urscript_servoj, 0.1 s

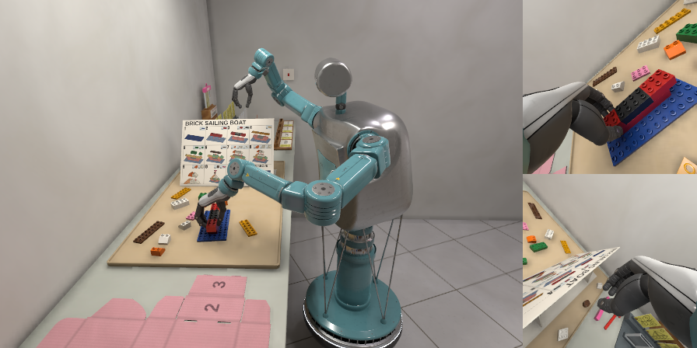R joints 131 70 -66 114 91 -110 49, 424 -349 324, 0 0 -100, 99 -14 0, 16, tips 15 31 124, 21 63 125, 4 62 125. L joints 90 44 -77 100 54 -69 49, 616 181 50, 4 -1 -100, -98 17 -4, 25, tips 15 -28 124, 22 -67 125, 4 -68 125. Torso joints 216. Base. Camera 591 1127 617, -14 -91 -40, -98 18 -5
servoj([2.2891, 1.2158, -1.1459, 1.9841, 1.5913, -1.9250, 0.8632]) # right
rq_move(211) # right
set_thumb([0.015, 0.031, 0.124]) # right
set_index([0.021, 0.063, 0.125]) # right
set_middle([0.004, 0.062, 0.125]) # right
servoj([1.5739, 0.7626, -1.3386, 1.7504, 0.9395, -1.1995, 0.8591]) # left
rq_move(189) # left
set_thumb([0.015, -0.028, 0.124]) # left
set_index([0.022, -0.067, 0.125]) # left
set_middle([0.004, -0.068, 0.125]) # left
set_torso([0.216])
set_base([0.000, 0.000, 0.0000])

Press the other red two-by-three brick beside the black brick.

servoj([2.2926, 1.2117, -1.1447, 1.9795, 1.5915, -1.9285, 0.8626]) # right
set_middle([0.004, 0.063, 0.125]) # right
servoj([1.5803, 0.7559, -1.3375, 1.7385, 0.9589, -1.2148, 0.8439]) # left
rq_move(229) # left
set_thumb([0.019, -0.065, 0.107]) # left
set_index([0.020, -0.042, 0.115]) # left
set_middle([0.005, -0.054, 0.120]) # left
set_torso([0.215])
set_base([0.000, 0.000, -0.0004])
